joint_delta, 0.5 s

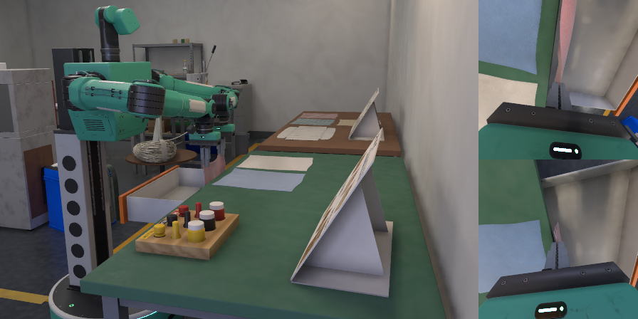R joints 90 30 -100 116 -96 81 -2, 469 -66 867, 0 0 -100, -100 1 0, 2. L joints 75 40 -84 121 78 -93 -10, 463 131 868, -1 1 -100, -100 1 1, 2. Torso joints 585. Base. Camera 1061 -1606 1250, -28 93 -22, 96 28 -2

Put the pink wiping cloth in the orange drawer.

R486499491496481490501501 L495500481495484519498501 T499 B500500500
